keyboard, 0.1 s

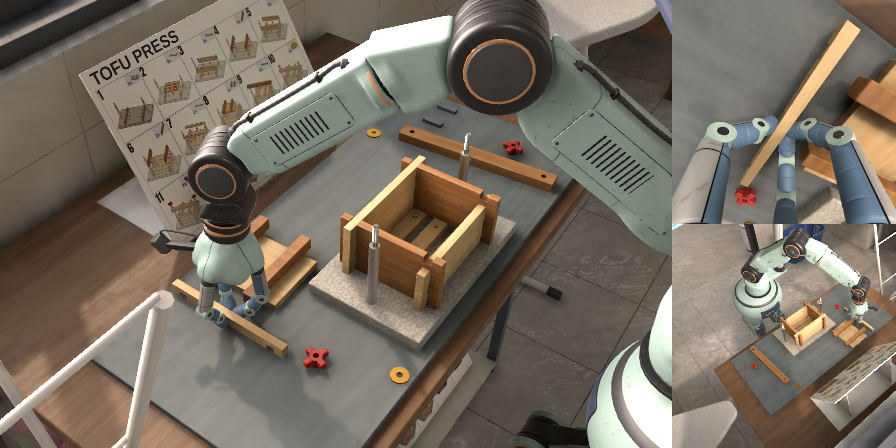R -141 819 707, -5 100 -7, 59 8 81, 7, tips 0 -15 145, 6 7 142, -6 8 142. Base. Camera 848, 1 68 74, 100 -1 0

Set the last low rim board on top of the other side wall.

> r6 q1 x2 thumb 0 2 -2 index 1 -1 1 middle -2 -1 1
